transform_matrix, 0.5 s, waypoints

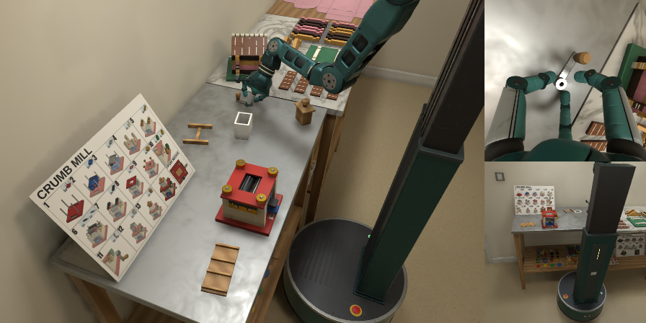R 531 -161 889, 42 -21 -88, 2 -97 24, 35, tips 0 -26 152, 22 13 152, -22 13 152. Base. Camera 89 965 1700, 28 -67 -69, -92 -39 0
matrix: 0.905 0.017 0.424 0.531 0.115 -0.972 -0.206 -0.161 0.409 0.235 -0.882 0.889; gripper: 0.035; thumb: 0.000 -0.026 0.152; index: 0.022 0.013 0.152; middle: -0.022 0.013 0.152
base: 0.000 0.000 0.000

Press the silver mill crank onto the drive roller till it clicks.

matrix: 0.905 0.018 0.426 0.531 0.117 -0.972 -0.206 -0.161 0.410 0.236 -0.881 0.880; gripper: 0.031; thumb: 0.000 -0.023 0.153; index: 0.020 0.011 0.153; middle: -0.019 0.011 0.152
